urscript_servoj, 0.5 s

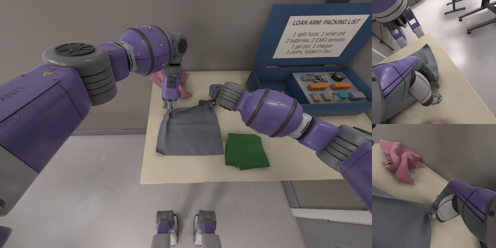R joints 69 37 -67 101 15 -67 66, 552 -116 785, 9 0 -100, 100 0 9, 0, tips 14 40 125, 20 51 125, 4 49 126, -13 47 122. L joints 102 5 -96 42 96 -98 -139, 541 80 813, 21 14 -97, 98 0 21, 31, tips 15 -24 124, 21 -70 125, 5 -70 125, -13 -74 122. Torso joints 421. Base. Head 0 60. Camera 157 0 1285, 50 0 -87, 0 -100 0
servoj([1.2078, 0.6471, -1.1688, 1.7675, 0.2610, -1.1732, 1.1438]) # right
rq_move(255) # right
set_thumb([0.014, 0.040, 0.125]) # right
set_index([0.020, 0.051, 0.125]) # right
set_middle([0.004, 0.049, 0.126]) # right
set_ring([-0.013, 0.047, 0.122]) # right
servoj([1.7865, 0.0801, -1.6804, 0.7322, 1.6762, -1.7144, -2.4176]) # left
rq_move(171) # left
set_thumb([0.015, -0.024, 0.124]) # left
set_index([0.021, -0.070, 0.125]) # left
set_middle([0.005, -0.070, 0.125]) # left
set_ring([-0.013, -0.074, 0.122]) # left
set_torso([0.421])
set_base([0.000, 0.000, 0.0000])
set_head([-0.0011, 1.0488])

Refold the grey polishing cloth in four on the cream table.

set_thumb([0.017, 0.059, 0.117]) # right
set_index([0.020, 0.040, 0.121]) # right
set_middle([0.005, 0.042, 0.123]) # right
set_ring([-0.013, 0.048, 0.122]) # right
servoj([1.8063, 0.1111, -1.6658, 0.8022, 1.6827, -1.7342, -2.3775]) # left
rq_move(172) # left
set_middle([0.004, -0.070, 0.125]) # left
set_ring([-0.013, -0.072, 0.121]) # left
